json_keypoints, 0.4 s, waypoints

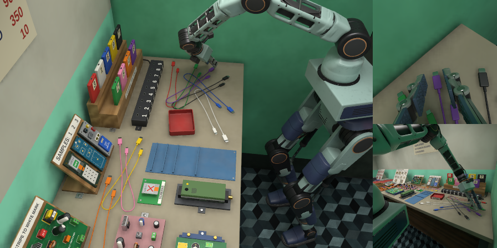R 414 -386 55, -48 -44 -76, -68 73 0, 32. Base. Camera 774 960 1044, -13 -69 -71, -98 18 0
{"arm": {"points": [471.0, -333.2, 145.9, 431.6, -405.2, 54.6, 396.4, -367.3, 54.6]}, "base": [0.0, 0.0, 0.000]}

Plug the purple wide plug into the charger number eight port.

{"arm": {"points": [470.6, -333.0, 138.8, 432.3, -405.5, 47.4, 396.9, -367.8, 47.1]}}
